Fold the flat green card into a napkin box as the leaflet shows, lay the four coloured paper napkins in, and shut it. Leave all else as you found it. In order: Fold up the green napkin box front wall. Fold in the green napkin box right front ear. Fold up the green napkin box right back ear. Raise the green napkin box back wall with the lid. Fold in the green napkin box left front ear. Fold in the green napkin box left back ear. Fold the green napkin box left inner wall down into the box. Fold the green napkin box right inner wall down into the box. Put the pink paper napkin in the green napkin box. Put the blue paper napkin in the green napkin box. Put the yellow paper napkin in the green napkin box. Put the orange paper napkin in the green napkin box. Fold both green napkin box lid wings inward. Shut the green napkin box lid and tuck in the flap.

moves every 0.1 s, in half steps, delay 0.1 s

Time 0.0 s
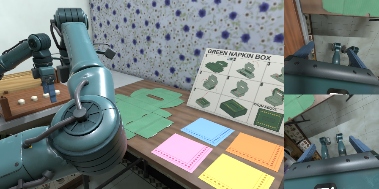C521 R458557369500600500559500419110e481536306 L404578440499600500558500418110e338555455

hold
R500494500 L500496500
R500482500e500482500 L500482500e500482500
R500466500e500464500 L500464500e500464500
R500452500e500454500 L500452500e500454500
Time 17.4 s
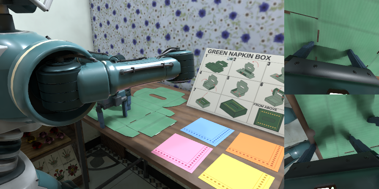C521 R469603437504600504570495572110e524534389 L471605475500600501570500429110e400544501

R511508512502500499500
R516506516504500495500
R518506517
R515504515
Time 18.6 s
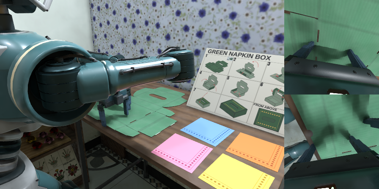C521 R470602438504600504569494572110e524533389 L471605475501600501570500429110e400544501

R510494510
R510494510
R510494510
R510494510e500484500
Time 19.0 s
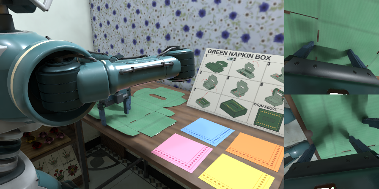C521 R470601438504600504569494572110e524533389 L471605475501600501570500429110e400544501

R510494510e500484500
R510494510e500490500
R510494510e503496496
R510494510
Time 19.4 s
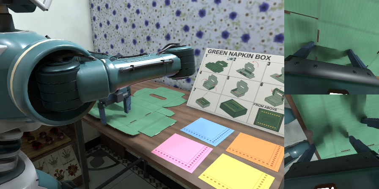C521 R470600438504600504569494572110e524531389 L471605475501600501570500429110e400544501

R510492510
R511492512
R511494512
R511494512
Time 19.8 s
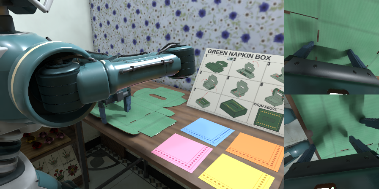C521 R470599439504600504569494572110e524531389 L471605475501600501570500429110e400544501

R511492512
R511492512
R511494512
hold
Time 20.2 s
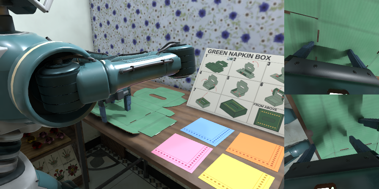C521 R471597439504600504569494572110e524530388 L471605475501600501570500429110e400544501

R510498510
hold
hold
hold
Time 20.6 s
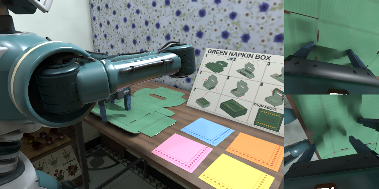C521 R471597439504600504569494572110e524530388 L471605475501600501570500429110e400544501

R505506493502502499500
R501514477498502501500
R506524469
R511526474
